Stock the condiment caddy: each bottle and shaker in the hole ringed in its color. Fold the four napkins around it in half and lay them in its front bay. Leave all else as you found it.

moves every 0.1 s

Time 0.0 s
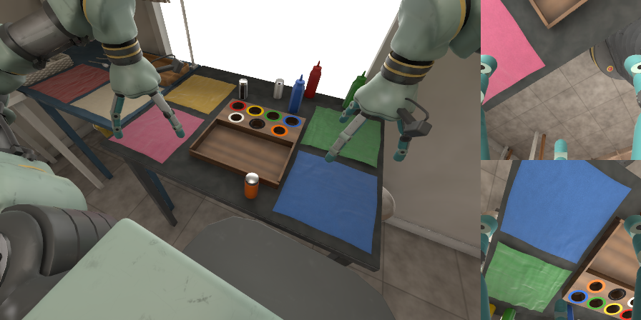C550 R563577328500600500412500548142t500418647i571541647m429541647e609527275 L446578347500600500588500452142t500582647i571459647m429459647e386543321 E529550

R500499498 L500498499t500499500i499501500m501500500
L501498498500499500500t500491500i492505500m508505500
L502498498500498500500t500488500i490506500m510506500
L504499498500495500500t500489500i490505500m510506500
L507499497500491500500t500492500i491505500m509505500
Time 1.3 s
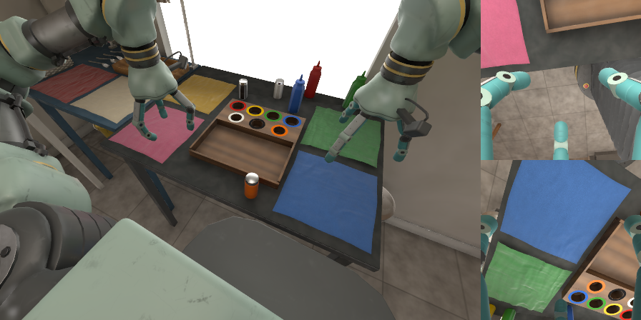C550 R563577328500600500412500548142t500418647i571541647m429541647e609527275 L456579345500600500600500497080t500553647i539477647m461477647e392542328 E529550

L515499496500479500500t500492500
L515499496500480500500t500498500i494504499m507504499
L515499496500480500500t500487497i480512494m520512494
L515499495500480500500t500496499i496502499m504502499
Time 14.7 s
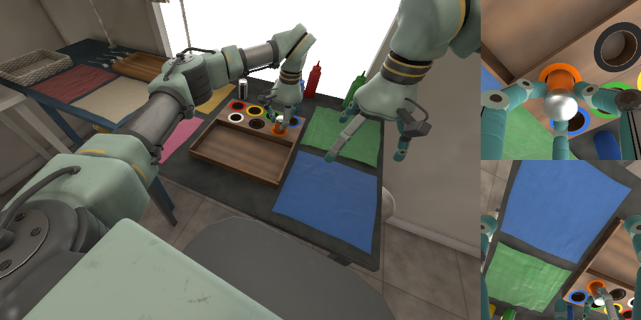C550 R563577328500600500412500548142t500418647i571541647m429541647e608527275 L534608384500600500412500548032t500524646i521487646m480488646e471555351 E529550

hold
hold
hold
hold
hold
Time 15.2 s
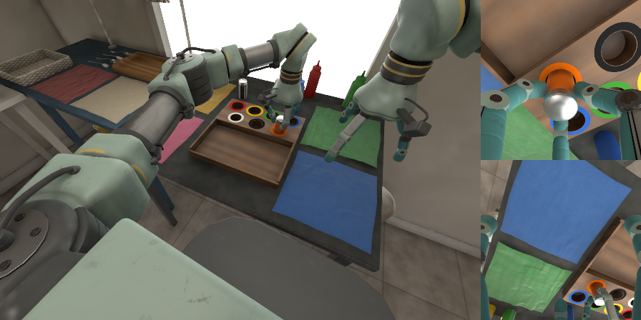C550 R563577328500600500412500548142t500418647i571541647m429541647e608527275 L534608383500600500412500548032t500524646i521487646m480488646e471554351 E529550

L499499499t500491497i487507495m514507494
Lt500496499i495503498m506503498
Lt500501500i501500500m499500500
Lt500502500i502499500m498499500
Lt500503500i502498500m497498500
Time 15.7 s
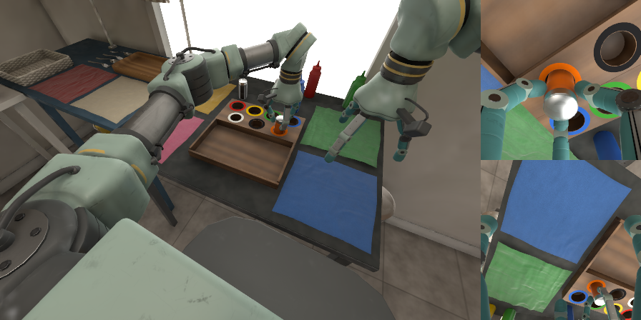C550 R563577328500600500412500548142t500418647i571541647m429541647e608527275 L533608384500600500412500548036t500526646i523487647m479488647e471554351 E529550

Lt500504500i503498500m497498500
Lt500510500i508495500m490494500
Lt500508500
Lt500506500
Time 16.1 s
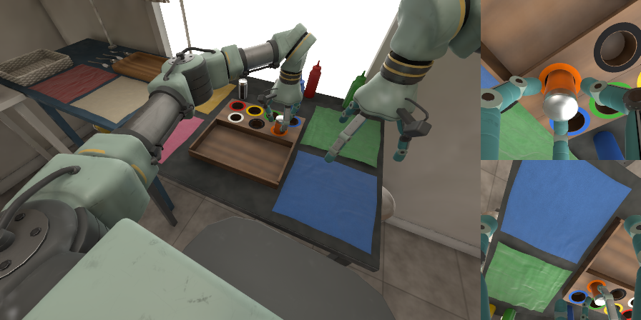C550 R563577328500600500412500548142t500418647i571541647m429541647e608527275 L533608384500600500412500548053t500535646i529483647m471483647e471554351 E529550

hold
hold
hold
L500494498
L500489498
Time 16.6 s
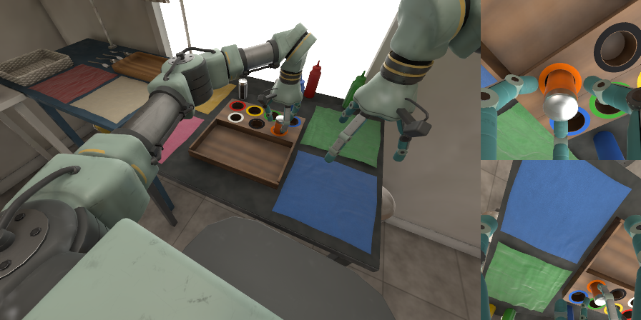C550 R563577328500600500412500548142t500418647i571541647m429541647e608527275 L533608384500600500412500548058t500537646i532481647m468482647e471554351 E529550

L500478498
L499469499
L499456498
L496449496
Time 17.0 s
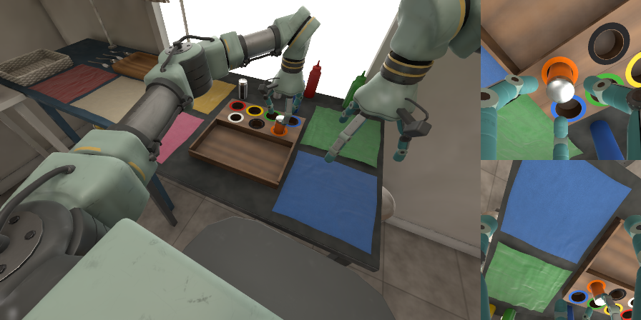C550 R563577328500600500412500548142t500418647i571541647m429541647e608527275 L533598384500600500412500548058t500537646i532481647m468481647e471548351 E529550

L484451489
L470461482
L457475476
L451485473
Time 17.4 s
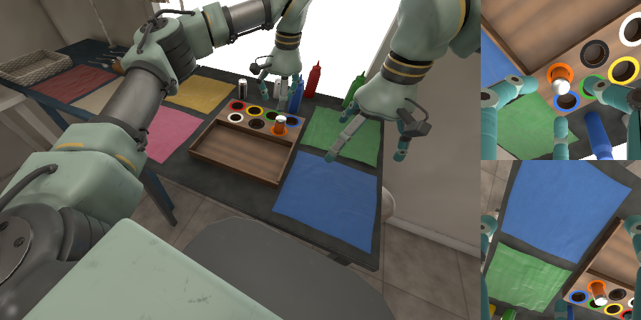C550 R563577328500600500412500548142t500418647i571541647m429541647e608527275 L525584379500600501412500548058t500537646i532481647m468481647e461539352 E529550

L448491471
L448492471
L449491470
L449491470
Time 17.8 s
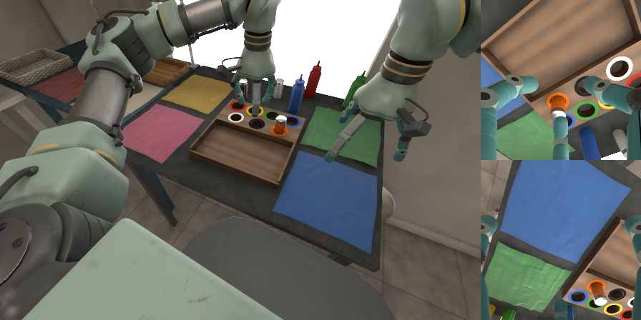C550 R563577328500600500412500548142t500418647i571541647m429541647e608527275 L506581369500600501412500548058t500537646i532481647m468481647e440539351 E529550

L449491470
L450492471
L457493475
L465494479
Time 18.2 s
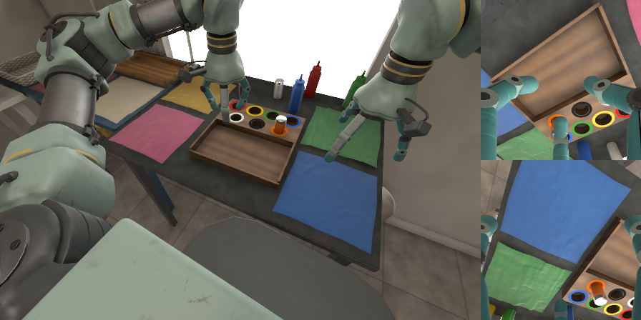C550 R563577328500600500412500548142t500418647i571541647m429541647e608527275 L488578359500600501412500548058t500537646i532481647m468481647e422539346 E529550

L476495485
L485496490
L493497494
hold
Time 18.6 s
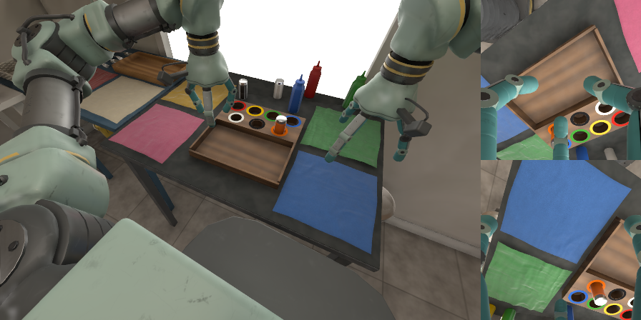C550 R563577328500600500412500548142t500418647i571541647m429541647e608527275 L482577355500600500412500548058t500537646i532481647m468481647e416539343 E529550

hold
L500499499
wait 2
B500500504
B500500511
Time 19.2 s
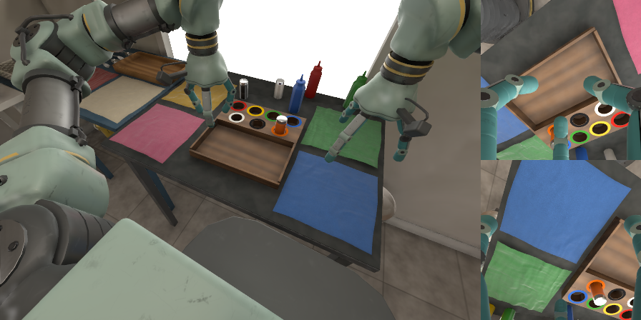C550 R563577328500600500412500548142t500418647i571541647m429541647e608527275 L481577355500600500412500548058t500537646i532481647m468481647e415539343 E529550

B500500520
B500500528
B500500535
B500500543
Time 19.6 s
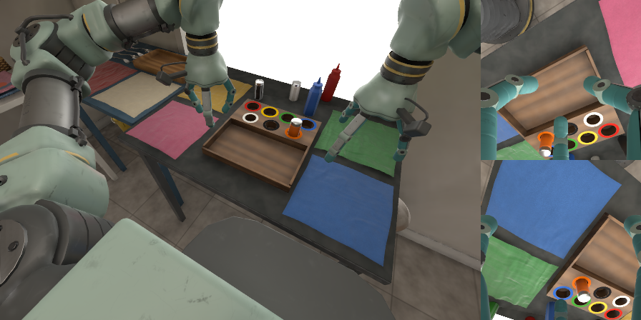C550 R563577328500600500412500548142t500418647i571541647m429541647e608527275 L481577355500600500412500548058t500537646i532481647m468481647e415539343 E529550

B500500550
B500500557
B500500563
B500500568
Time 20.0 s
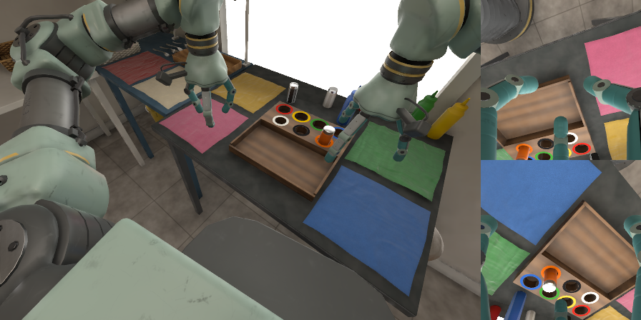C550 R563577328500600500412500548142t500418647i571541647m429541647e609527272 L481577355500600500412500548058t500537646i532481647m468481647e418539345 E529550

B500500573
B500500577
B500500581
B500500583
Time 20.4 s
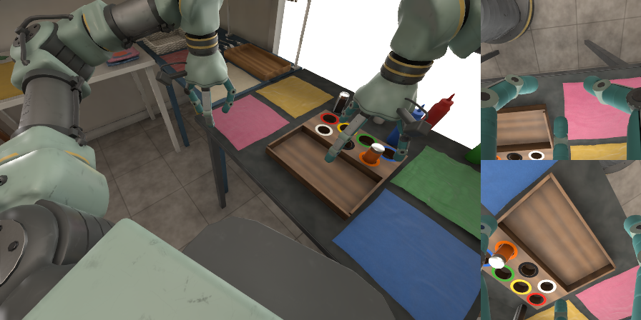C550 R563577328500600500412500548142t500418647i571541647m429541647e610527272 L481577355500600500412500548058t500537646i532481647m468481647e419539346 E529550

B500500586
B500500587
B500500587
B500500586
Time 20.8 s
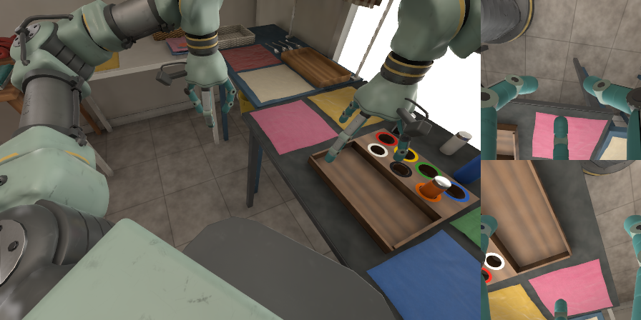C550 R563577328500600500412500548142t500418647i571541647m429541647e610527271 L481577355500600500412500548058t500537646i532481647m468481647e419539346 E529550

B500500585
B500500583
B500500579
B500500576
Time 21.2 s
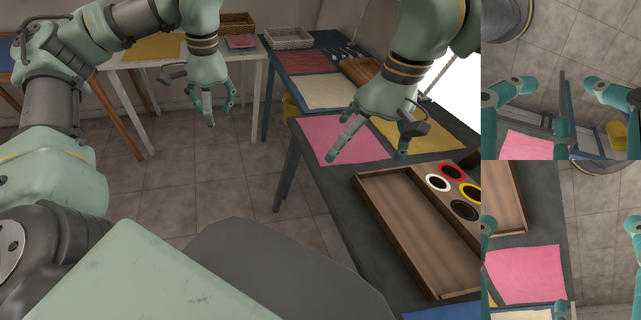C550 R563577328500600500412500548142t500418647i571541647m429541647e610527272 L481577355500600500412500548058t500537646i532481647m468481647e419539345 E529550

B500500572
B500500567
B500500561
B500500555
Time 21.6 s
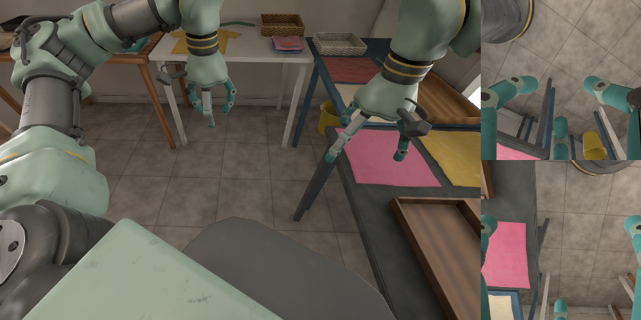C550 R563577328500600500412500548142t500418647i571541647m429541647e609527273 L481577355500600500412500548058t500537646i532481647m468481647e418539345 E529550

B500500548
B500500540
B500500533
B500500525
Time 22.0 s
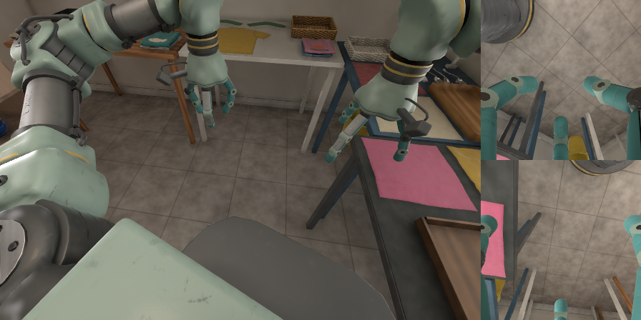C550 R563577328500600500412500548142t500418647i571541647m429541647e609527274 L481577355500600500412500548058t500537646i532481647m468481647e417539344 E529550

B500500517
B500500509
B504497503
B514490500
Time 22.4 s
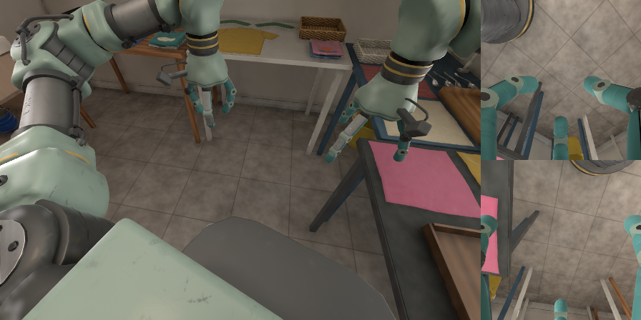C550 R564577328501600500412500548142t500418647i571541647m429541647e609527275 L482577355500600500412500548058t500537646i532481647m468481647e416539344 E529550

B526481499
B536474500
B541471500
B539472500
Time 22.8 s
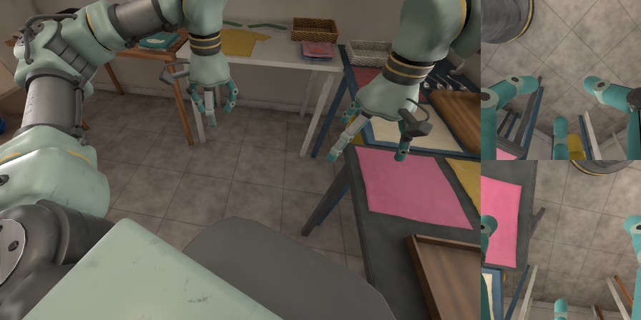C550 R564577329500600500412500548142t500418647i571541647m429541647e609528275 L482578355500600500412500548058t500537646i532481647m468481647e417539344 E529550

B531478500
B518487500
hold
hold
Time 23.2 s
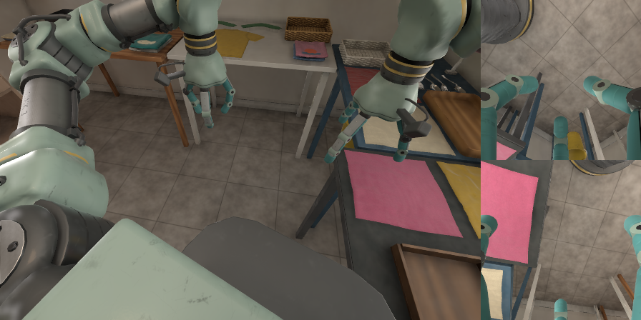C550 R562577327500600500412500548142t500418647i571541647m429541647e607527274 L480577354499600500412499548058t500537646i532481647m468481647e414539342 E529550

hold
hold
hold
hold
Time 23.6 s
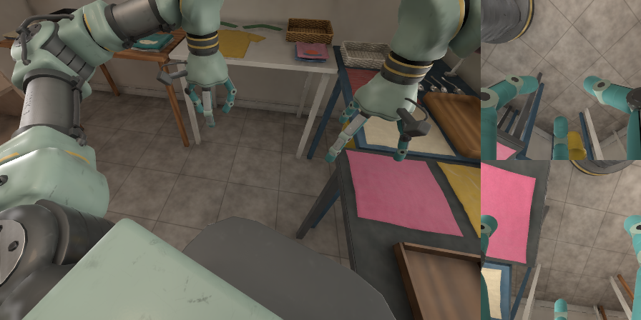C550 R563577328500600500412500548142t500418647i571541647m429541647e608527275 L482578355500600500412500548058t500537646i532481647m468481647e416539343 E529550

hold
hold
hold
hold
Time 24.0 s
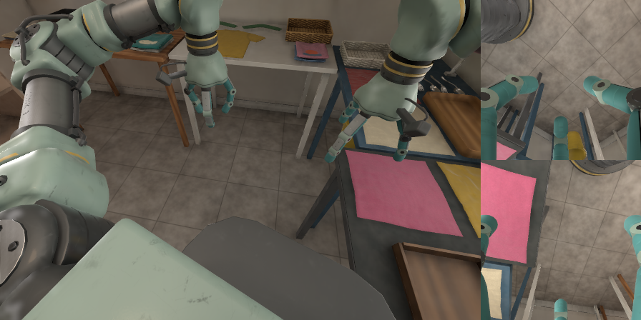C550 R563577328500600500412500548142t500418647i571541647m429541647e608527275 L481577355500600500412500548058t500537646i532481647m468481647e416539343 E529550

hold
hold
E495499
E478497
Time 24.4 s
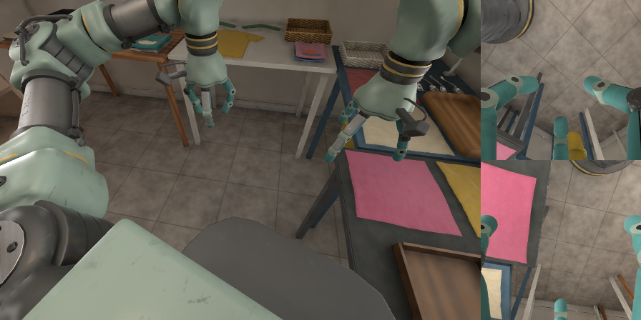C550 R562577329500600500412500547142t500418647i571541647m429541647e608527276 L480578355500600500412500547058t500537646i532481647m468481647e414539342 E528550

E450493
E417488
E387484
E362480
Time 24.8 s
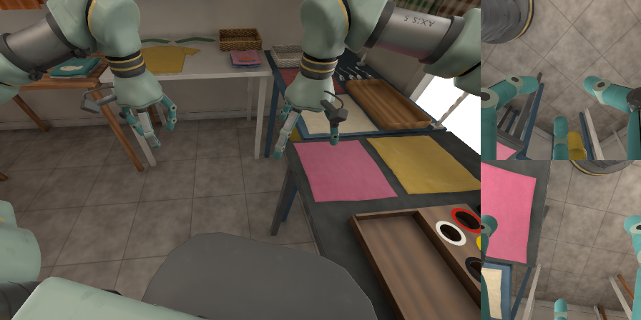C547 R526578344500600500401500515142t500418647i571541647m429541647e587528309 L440578340500600500401500514058t500537646i532481647m468481647e382540306 E509547

E346478
E338477
E340477
E352479
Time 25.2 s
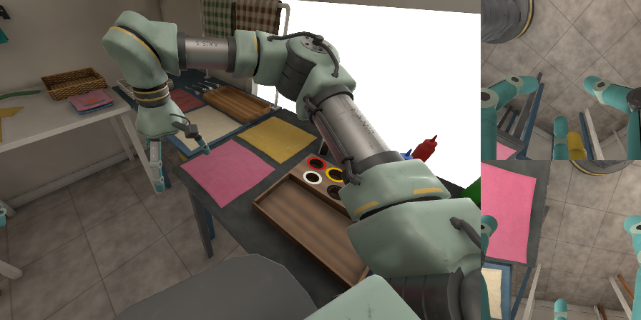C542 R451580334500600500413500450142t500418647i571541647m429541647e520530345 L386580278500600500414500450058t500537646i532481647m468481647e361542216 E470542

E372481
E401485
E435490
hold
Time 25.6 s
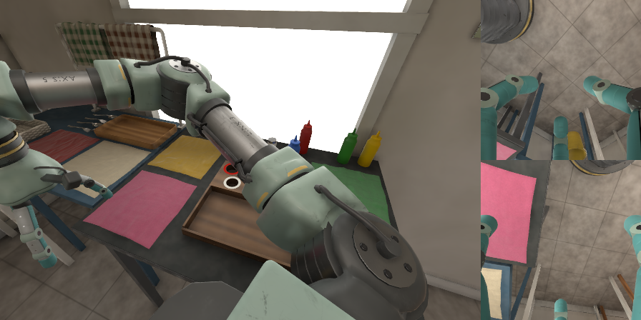C538 R413581306500600500441500420142t500418647i571541647m429541647e472531343 L376581228500600500441500419058t500537646i532481647m468481647e379543161 E447538

hold
hold
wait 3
Rt500501500i499500500m501500500
R504499503t500509500i492496500m508496500
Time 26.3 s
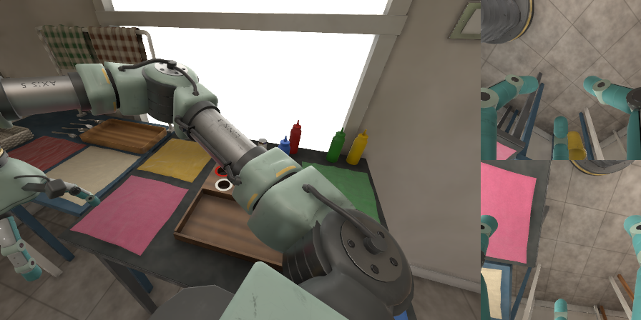C538 R411581303500600500443500418142t500419647i570541647m430541647e469531342 L376582224500600500443500418058t500537646i532481647m468481647e381543158 E445538

R507499507500501500500t500512500i490494500m510494500
R512500516500503500500t500511500i491494500m509494500
R516500523500505500500t500508499i491495499m509495499
R522501534500507500500t500506500i491495500m509495500
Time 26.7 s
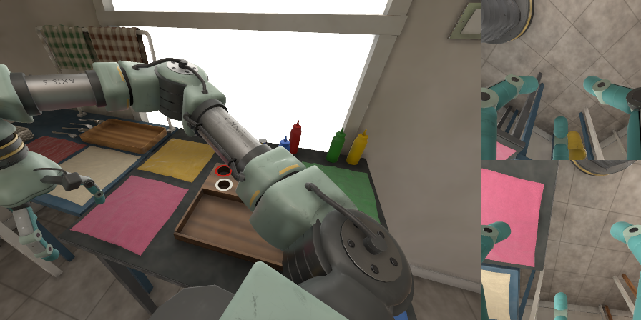C538 R415581309500600500440500420116t500433647i557533647m443533647e473532346 L376582224500600500443500418058t500537646i532481647m468481647e381543158 E445538

R527501541500508500500t500505500i491495500m509495500
R530501546500509500500t500506500i490494500m510494500
R531501546500509500500t500507500i490494500m510494500
R531502546500509500500t500508500i490494500m510494500
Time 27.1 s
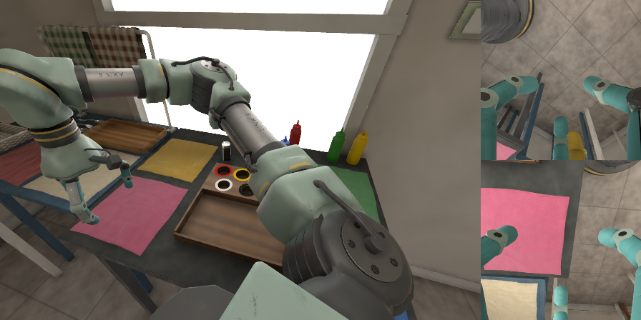C538 R425582325500600500431500427093t500441647i545526647m455526647e486533355 L376581224500600500443500418058t500537646i532481647m468481647e381543157 E445538

R531502546500509500500t500508500i490494500m510494500
R531502546500509500500t500508500i495497500m505497500
R530502546500509500500t500508500i496497500m504497500
R530502546500509500500t500508500i497498500m503498500
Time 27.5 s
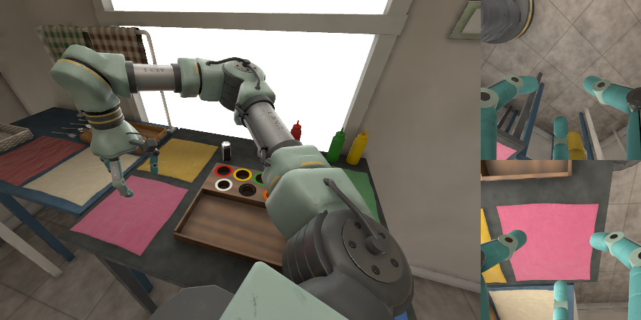C538 R435583342500600499424500435075t500451647i538522647m462522647e500535362 L376581224500600500443500418058t500537646i532481647m468481647e381543157 E445538

R530502546500509500500t500502500i495497499m505497499
R531501546501510500500t500513498i481489495m519489495
R531502545501510500500t500505500i499500500m501500500
R530501545501509500500t500501500i502501501m498501501
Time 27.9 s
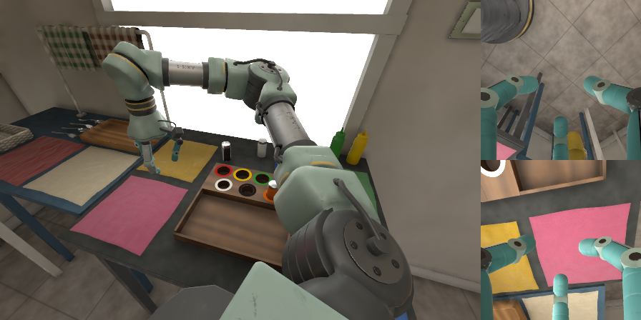C538 R446584358500600500416500445055t500460646i529517645m471517645e514536365 L376581224500600500443500418058t500537646i532481647m468481647e381543157 E445538

R530502545500509500500t500499501i508505502m492505502
R530502546500509500500
R530502546500509500500t500501500
R530501546500509499500
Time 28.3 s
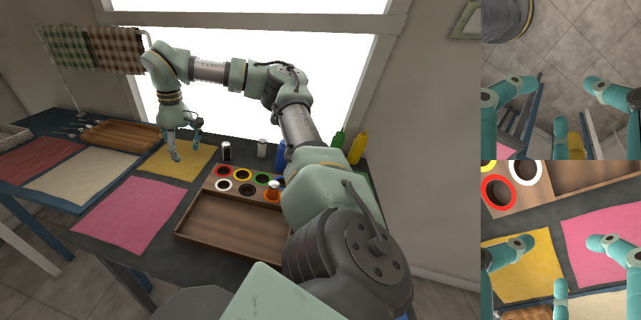C538 R456586375499600499411499455064t500459647i535520647m465520647e525538366 L376581224500600500443500418058t500537646i532481647m468481647e380543157 E445538

R530501545501509499500
R530501545501509500500
R530502545501509500500
R530501545500509500500
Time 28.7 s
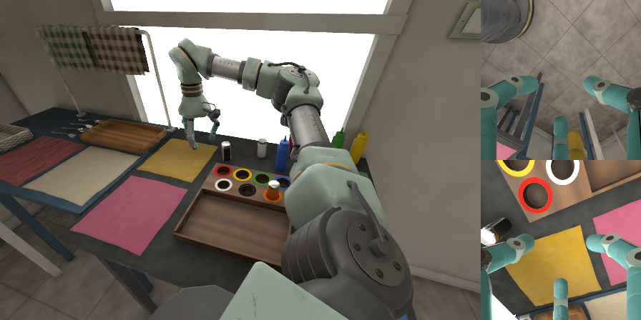C538 R467587392500600499406500465065t500459647i535520647m465520647e531539367 L376581224500600500443500418058t500537646i532481647m468481647e380543157 E445538

R530502545500509500500
R529503545501509500500
R529507544501509500500
R527515541501508500500
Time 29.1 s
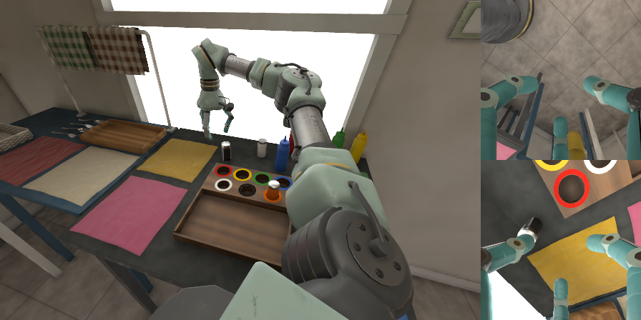C538 R477589409500600499403499476065t500459647i535520647m465520647e533540367 L376581224500600500443500418058t500537646i532481647m468481647e380543157 E445538

R524524536501507500500
R518529527501505500500
R513528519501504500500
R508520511
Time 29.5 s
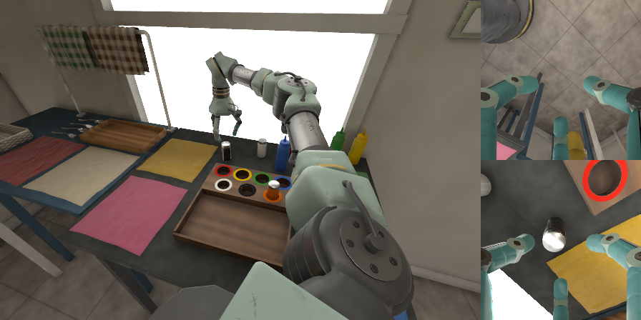C538 R483599419500600500402500482065t500459647i535520647m465520647e532544367 L376581224500600500443500418058t500537646i532481647m468481647e380543157 E445538

R505513506
R502505501500501500500
hold
hold
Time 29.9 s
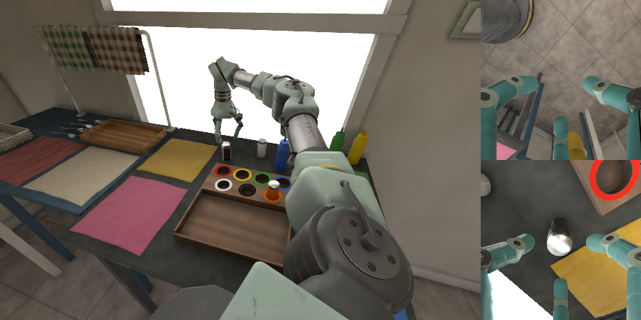C538 R484602420500600500401500483065t500459647i535520647m465520647e532546367 L376581224500600500443500418058t500537646i532481647m468481647e380543157 E445538

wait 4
R501497498
hold
R501497498
hold
hold
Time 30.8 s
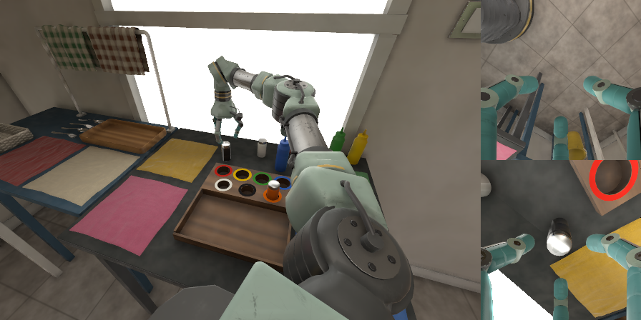C538 R484601420500600500401500483065t500459647i535520647m465520647e532546367 L376581224500600500443500418058t500537646i532481647m468481647e380543157 E445538

R500500498t500505500i496497500m504497500
R500502499
R501505499t500505500i496498500m504498500
R501509500t500507498i491495497m509495497
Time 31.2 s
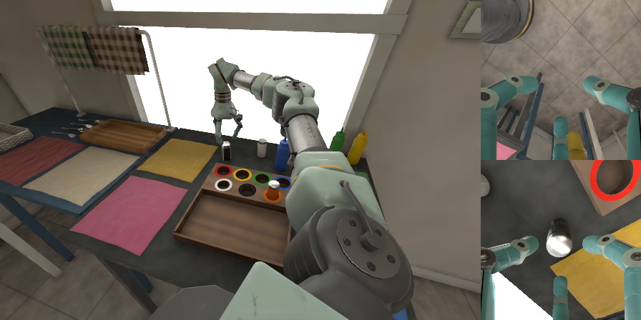C538 R484603420500600500401500483055t500464647i531518647m469518647e532547368 L376581224500600500443500418058t500537646i532481647m468481647e380543157 E445538

R502513500t500501500i499500500m501500500
R502517500
R502519500t500498501
R501519500
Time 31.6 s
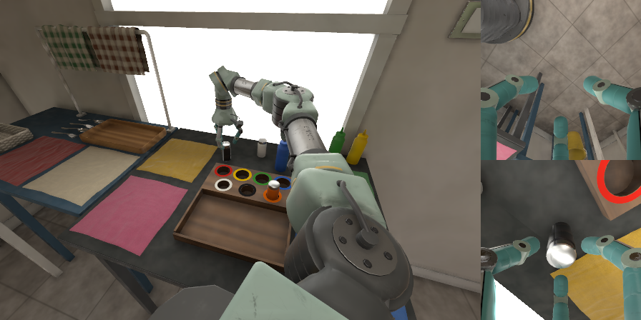C538 R484610420500600500401500483053t500465647i530517646m470517646e532550368 L376581224500600500443500418058t500537646i532481647m468481647e380543157 E445538

R500517499
R500514499
R500509498
R501505498
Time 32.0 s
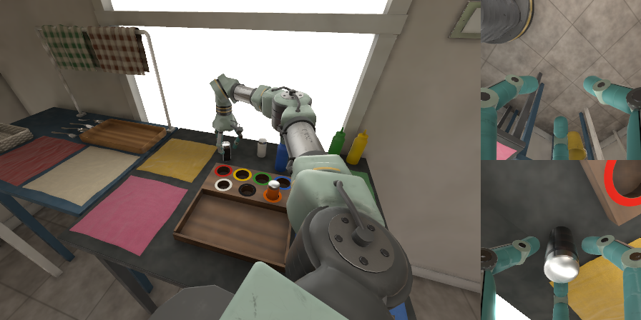C538 R484615420500600500401500483054t500465647i530517646m470517646e532553368 L376581224500600500443500418058t500537646i532481647m468481647e380543157 E445538

hold
hold
R500498499
hold
hold
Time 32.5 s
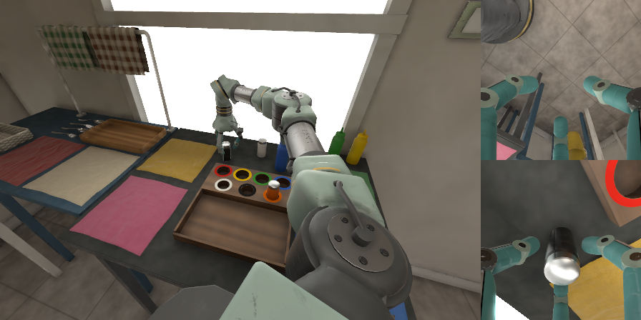C538 R484615420500600500401500483054t500465647i530517646m470517646e532553368 L376581224500600500443500418058t500537646i532481647m468481647e380543157 E445538

Rt500504500i497498500m503498500
Rt500505500i496498500m504498500
Rt500505500i496498500m504498500
Rt500505500i496498500m504498500
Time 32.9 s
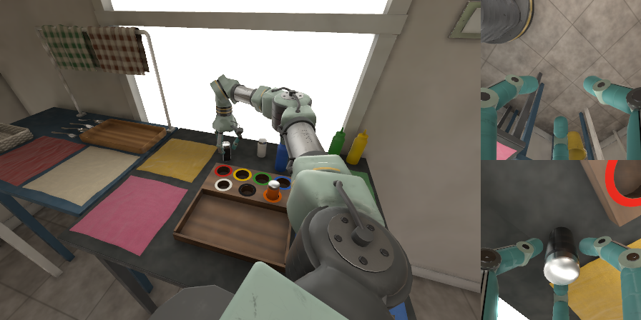C538 R484615420500600500401500483046t500469647i527516646m473516646e532553368 L376581224500600500443500418058t500537646i532481647m468481647e380543157 E445538

Rt500505500i496498500m504498500
Rt500505500i496497500m504497500
Rt500505500i496497500m504497500
Rt500505500i496497500m504497500
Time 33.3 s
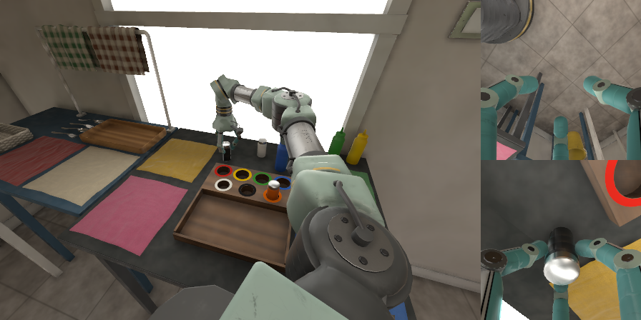C538 R484615420500600500401500483035t500475647i523513647m477513647e532553368 L376581224500600500443500418058t500537646i532481647m468481647e380543157 E445538

Rt500500499i500500499m502499500
Rt500505498i494496497m506497497
Rt500510496i487493494m512493494
Rt500514494i483490492m516491492
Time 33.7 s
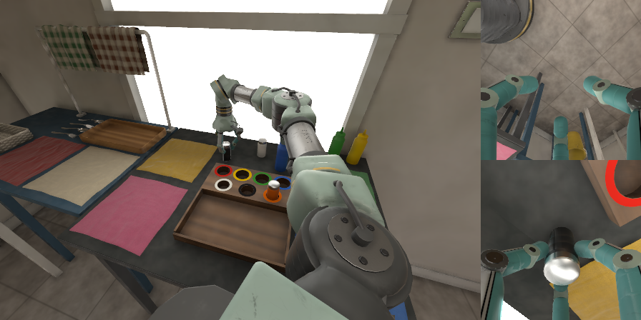C538 R484615420500600500401500483032t500477646i522513646m479512646e532553368 L376581224500600500443500418058t500537646i532481647m468481647e380543157 E445538

hold
hold
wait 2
R501495498
R501490498
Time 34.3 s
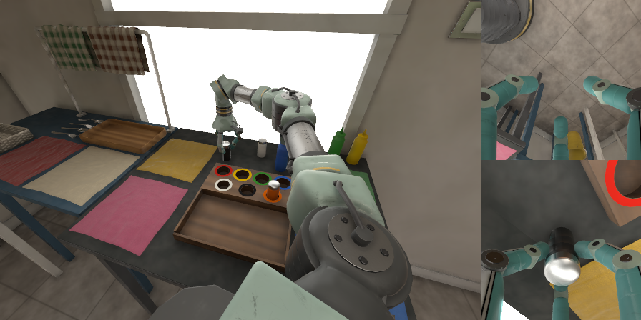C538 R484615420500600500401500483032t500477646i522513646m479512646e532553368 L376581224500600500443500418058t500537646i532481647m468481647e380543157 E445538

R501482497
R501474496
R502465493500499500500
R504460489500498500500
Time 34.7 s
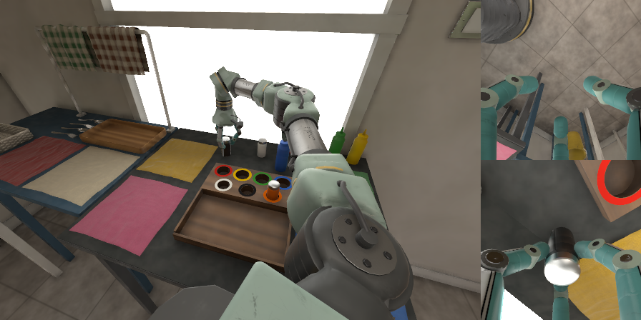C538 R485608419500600500401500483032t500477646i522513646m479512646e533549368 L376581224500600500443500418058t500537646i532481647m468481647e380543157 E445538

R509467477500496500500
R513480465500494500500
R517492457500492499500
R517496455500491500500
